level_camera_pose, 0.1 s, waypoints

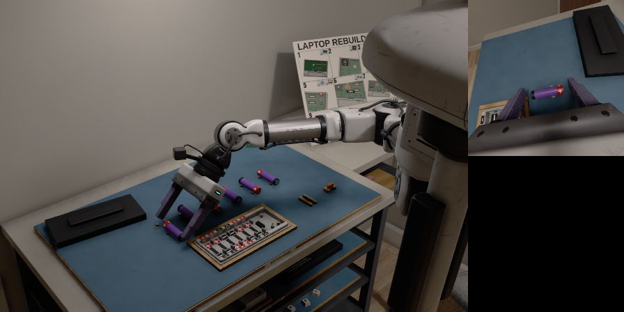R -120 690 918, -53 72 -45, -65 0 76, 84. Camera 732, 1 50 87, 100 -1 0
R470673479447572455435500576084

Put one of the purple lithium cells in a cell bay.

R470673480447572455435499576084
